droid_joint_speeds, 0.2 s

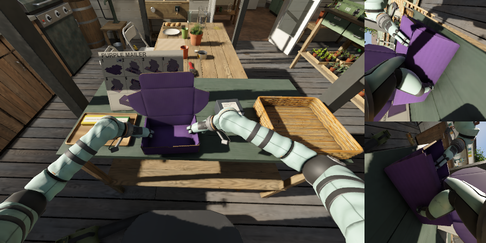R joints 45 40 -49 96 81 -55 -35, 507 -63 34, 40 6 -91, -2 100 6, 15, tips 12 28 103, 18 55 105, 3 55 105. L joints 26 41 -26 100 84 -65 -46, 495 168 17, 41 -3 -91, -9 99 -7, 4, tips 13 -31 104, 19 -47 104, 4 -48 104. Torso joints 257. Base. Head 0 45. Camera 131 0 578, 63 0 -78, 0 -100 0

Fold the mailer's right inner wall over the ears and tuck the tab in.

[0.12, -0.03, -0.12, 0.06, -0.25, -0.23, 0.33, 1.00, 0.000, 0.000, 0.000, 0.000, 0.000, 0.000, 0.000, 0.000, 0.000, 0.00, 0.00, 0.00, 0.00, 0.00, 0.00, 0.00, 1.00, 0.000, 0.000, 0.000, 0.000, 0.000, 0.000, 0.000, 0.000, 0.000, 0.000, 0.000, 0.000, 0.00, 0.00, 0.00]
